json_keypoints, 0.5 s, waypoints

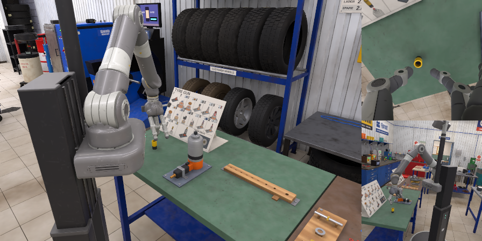R 191 523 122, 0 -1 -100, 27 -96 1, 40, tips 0 -33 176, 30 124 157, 0 30 178, -30 124 157. Base. Camera 229 -784 752, 8 91 -40, 100 -9 -2
{"arm": {"points": [191.1, 524.0, 241.9, 183.0, 551.7, 121.6, 199.3, 494.2, 122.1], "thumb": [0.0, -32.6, 176.0], "index": [30.3, 124.4, 156.6], "middle": [0.0, 30.4, 178.1], "ring": [-30.3, 124.4, 157.0]}, "base": [0.0, 0.0, 0.000]}

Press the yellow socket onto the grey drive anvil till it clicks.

{"arm": {"points": [183.9, 531.3, 202.8, 175.8, 559.7, 82.7, 192.2, 502.0, 82.9], "thumb": [0.0, -32.5, 176.1], "index": [30.3, 124.5, 156.5], "middle": [0.0, 30.8, 178.2], "ring": [-30.3, 124.4, 156.9]}, "base": [-0.1, 0.0, 0.000]}
